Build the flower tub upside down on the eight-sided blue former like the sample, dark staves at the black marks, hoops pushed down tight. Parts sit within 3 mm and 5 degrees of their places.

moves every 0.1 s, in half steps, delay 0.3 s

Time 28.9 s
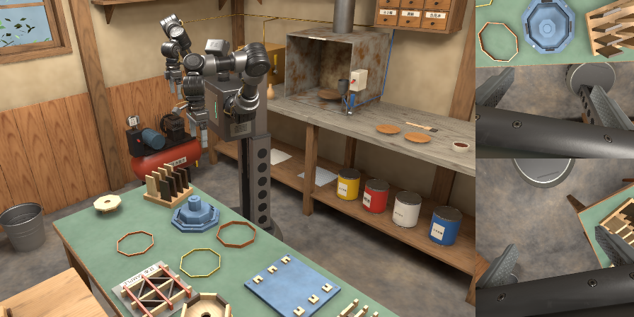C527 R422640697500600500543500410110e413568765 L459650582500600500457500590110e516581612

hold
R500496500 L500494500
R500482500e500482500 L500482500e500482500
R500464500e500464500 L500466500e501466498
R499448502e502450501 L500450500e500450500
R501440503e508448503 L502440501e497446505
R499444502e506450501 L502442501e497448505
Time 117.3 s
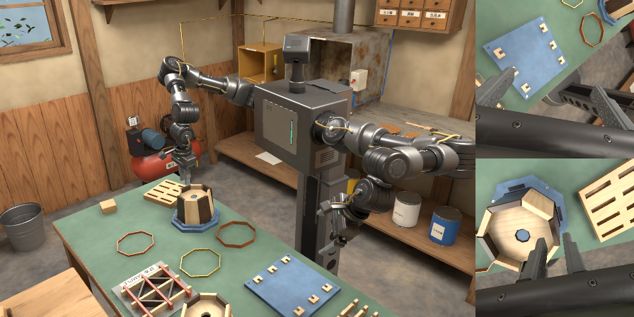C527 R442693579495600506434492575023e432594627 L549671463456577546518458589110e635621463

R499500502 L375530604497550524500e371564453
L378520610494554522500e355542460
L387510614487556520500e347520469
L397502613482556517500e338496477
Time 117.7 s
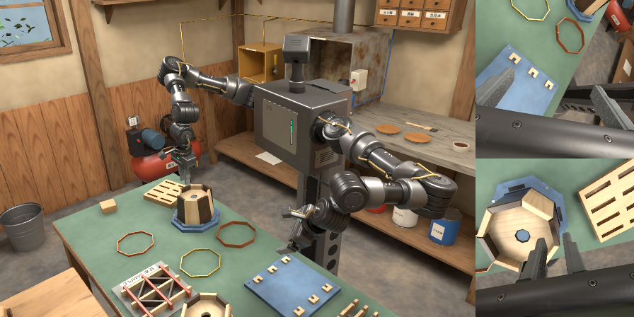C527 R442693579495600506434492575023e432594627 L526681480460569561551461577110e614638453

L411496610478556517500e342474489
L425496602473556514500e345450503
L440496593468554513500e354434511
L453496579465552511500e363424524
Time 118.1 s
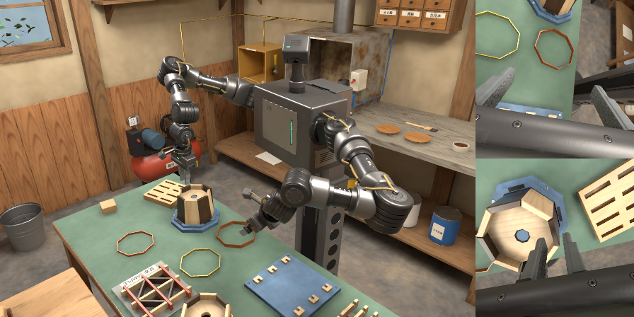C527 R442693579495600506434492575023e432594628 L508682498474570566577474559110e592641449

L463498564463548510500e378414533
L471498550461546509500e389406542
L478500536461540506500e404400549
L482500522461536506500e416406556
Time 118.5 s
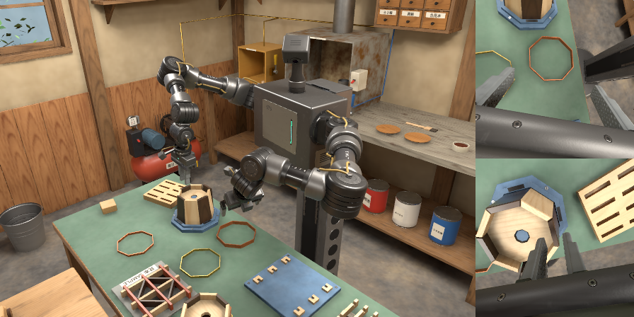C527 R442693579495600506434492575023e432594627 L496682515490582557594490531110e564630450

L484498511462534505500e428406559
L487496502462530505500e442410560
L490494494465524504500e452420559
L493494489467520503500e462432554
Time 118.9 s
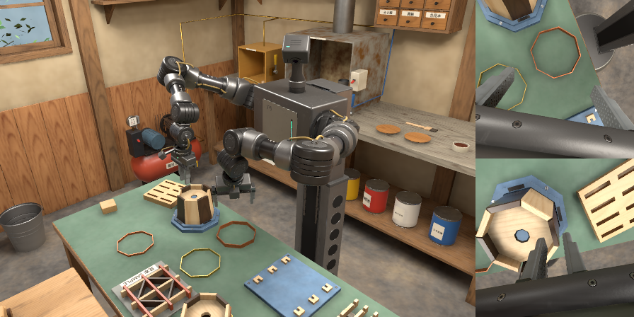C527 R442693579495600506434492575023e432594627 L492682522498593535600499506110e545612459

L493492484473518502500e471440550
L494492482476514501500e479444546
L495492485480510502500e484458537
L497494489486508500500e488472528
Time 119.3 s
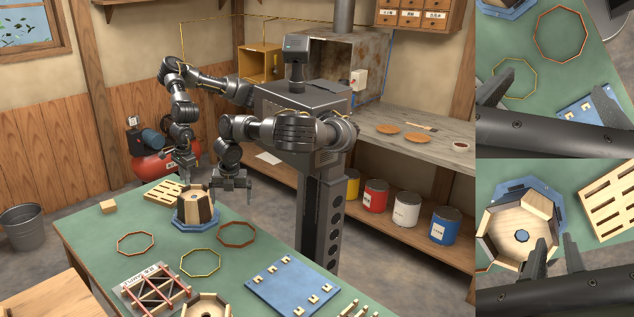C527 R442693579495600506434492575023e432594628 L490681520500599512599501489110e534594472

L500496493490506501500e493480519
hold
hold
L500500500
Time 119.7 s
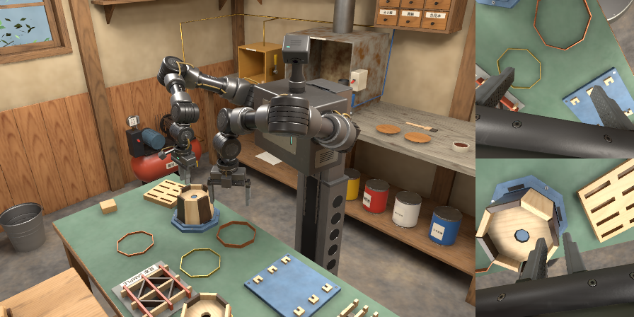C527 R442693579495600506434492575023e432594628 L489680518500600502599500483110e532588477

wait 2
R514500497499518502500 L500510500500500500495
R530500490496538502503 L500520500500500500490
R554502482496568502500e508504472 L500530500
R572502474493592503500e513504461 L501536498500500500481
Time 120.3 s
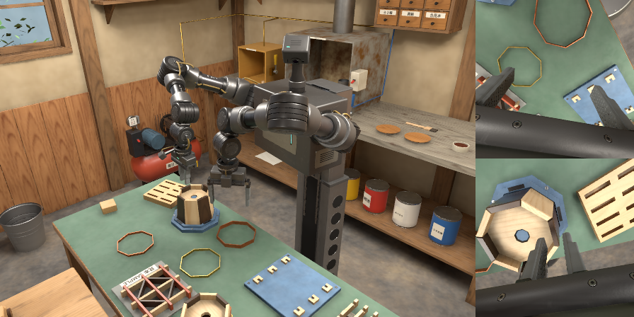C527 R442693579495600506434492575023e432594627 L489680517500600500598500482110e531587478

R586502471493610503500e514508450 L503546499
R592502470493618503500e516510447 L503556499500500500489
R594502469494622501500e521512440 L501564503
R594504469493622500503e526512439 L499570502500500500487
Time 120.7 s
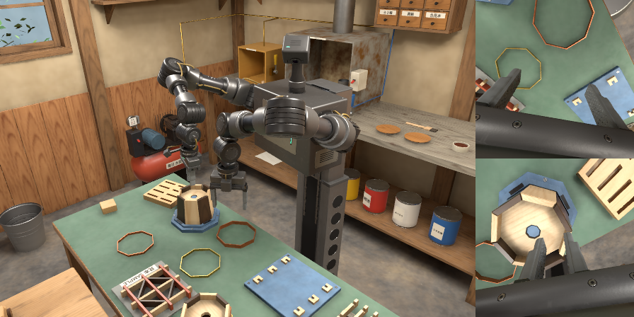C527 R453693576496600505475494597026e434595621 L489685517500600500598500482088e529591477

R593504468493624500500e530512436 L500572500
R593506468494624501500 L500574500500500500489
R594512469496622500500 L500570500
R594524469497620498500 L500568500499500502489
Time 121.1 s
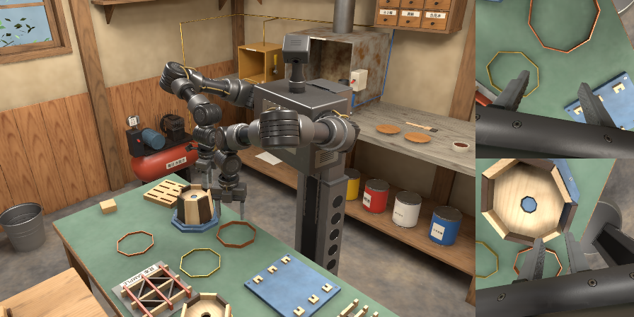C527 R468694571497600503542498591029e438596612 L489696518500600500598500482064e525598477

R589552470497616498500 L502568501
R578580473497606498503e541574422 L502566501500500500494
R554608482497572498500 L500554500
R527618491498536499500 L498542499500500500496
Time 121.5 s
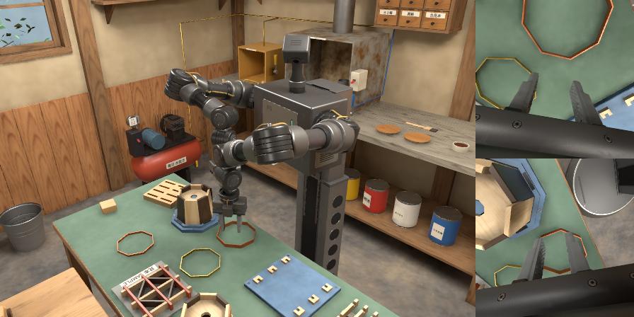C527 R488697564499600502597501525029e446603595 L489711517500600500598500482042e520611476

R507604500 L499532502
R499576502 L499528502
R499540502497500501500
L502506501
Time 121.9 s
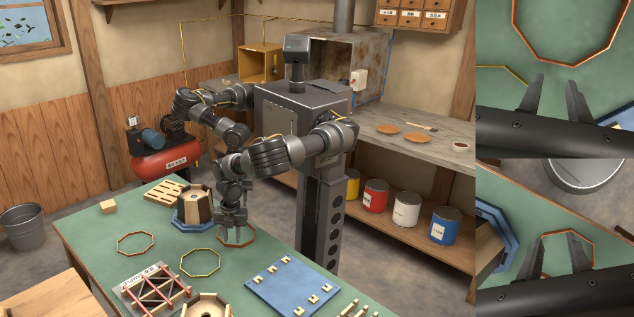C527 R497714561500600501599500484032e450617587 L489720517500600500598500482032e519617476

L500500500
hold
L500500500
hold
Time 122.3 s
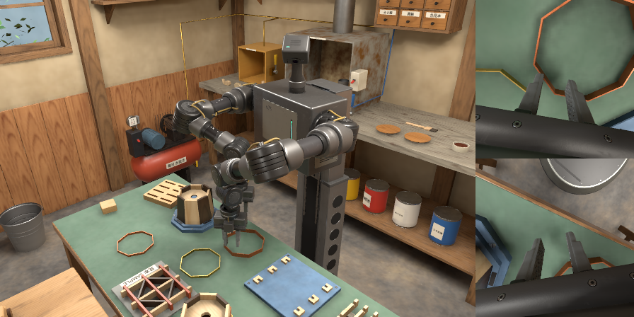C527 R497724561500600500598500483032e450626585 L489724518500600500598500482032e518620476

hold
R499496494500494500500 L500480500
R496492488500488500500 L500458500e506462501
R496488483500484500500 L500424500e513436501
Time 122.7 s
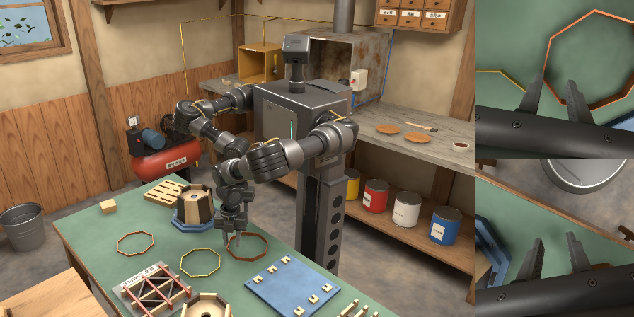C527 R497724561500600500598500483032e450626585 L489724518500600500598500482032e518620476

R494488482500482500500 L502398501500498500500e523416500
R494488475500474500500 L507378497500492500500e537406497
R489486468500466500500 L521378489500482500500e551410489
R489484460500460500500 L555414468500454500500e572438467
